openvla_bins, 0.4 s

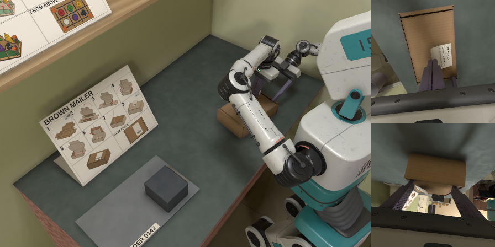R 360 -139 1546, -64 76 7, 63 58 -51, 98. L 298 -126 1468, -4 64 77, -64 -61 47, 0. Base. Camera 1130, 0 -68 -74

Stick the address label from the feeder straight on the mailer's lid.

128 128 128 128 128 128 195 133 148 140 119 134 122 0 128 128 128
